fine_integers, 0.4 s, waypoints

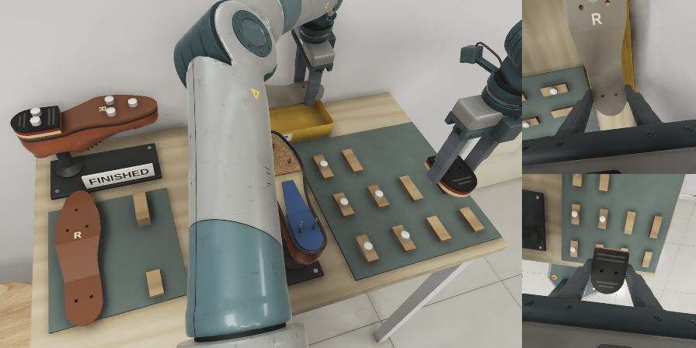R 468 -179 211, 0 0 -100, 18 -98 0, 63. L 792 19 141, 15 -7 -99, 98 16 13, 63. Base. Camera 77 268 736, 61 -14 -78, -14 -99 7
46835,-17877,21054,-31274,-2771,-39,6260,79212,1851,14129,19395,22616,592,6263,0,0,0

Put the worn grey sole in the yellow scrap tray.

46778,-17818,21116,-31260,-2698,56,5241,81084,1451,10460,19512,22497,734,5259,9,4,2
